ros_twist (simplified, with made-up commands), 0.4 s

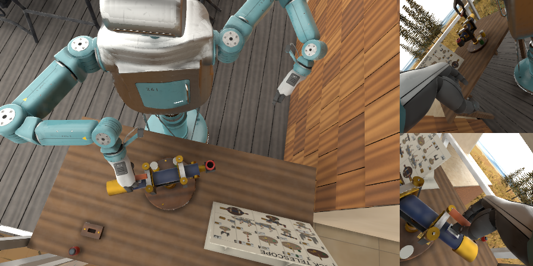R 462 -123 263, 0 0 -100, 99 12 0, 7, tips 15 35 124, 23 57 125, 5 57 125. L 172 459 224, 0 0 -100, -77 64 0, 33, tips 15 -14 124, 15 -80 125, 6 -44 74. Base. Camera 625 70 1122, -34 5 -94, 10 100 2

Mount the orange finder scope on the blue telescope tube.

right_twist: {linear: {x: -0.002, y: 0.000, z: -0.004}, angular: {x: 0.01, y: -0.05, z: 0.04}}
right_gripper: {position: 0.000}
right_thumb: {thumb_x: 0.000, thumb_y: 0.000, thumb_z: 0.000}
right_index: {index_x: 0.000, index_y: 0.000, index_z: 0.000}
right_middle: {middle_x: 0.000, middle_y: 0.000, middle_z: 0.000}
left_twist: {linear: {x: 0.000, y: 0.000, z: 0.000}, angular: {x: 0.00, y: 0.00, z: 0.00}}
left_gripper: {position: 0.033}
left_thumb: {thumb_x: 0.000, thumb_y: 0.000, thumb_z: 0.000}
left_index: {index_x: 0.000, index_y: 0.000, index_z: 0.000}
left_middle: {middle_x: 0.000, middle_y: 0.000, middle_z: 0.000}
cmd_vel: {linear: {x: 0.000, y: 0.000}, angular: {z: 0.000}}
